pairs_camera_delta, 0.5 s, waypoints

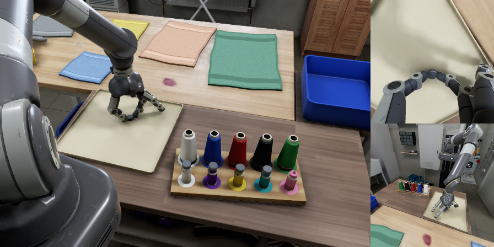R -197 -33 1171, -1 73 68, 86 -34 38, 20, tips 0 -23 176, 30 112 168, 0 20 178, -30 111 167. Base. Camera 1620, 0 -73 -68

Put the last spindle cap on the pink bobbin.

position x=+0 y=-6 z=-6 grip=-15 thumb thumb_x=+0 thumb_y=+3 thumb_z=-1 index index_x=+0 index_y=+6 index_z=-5 middle middle_x=+0 middle_y=-6 middle_z=-2 ring ring_x=+0 ring_y=+0 ring_z=+0 | base forward=+0 left=+0 turn_left=+0.0
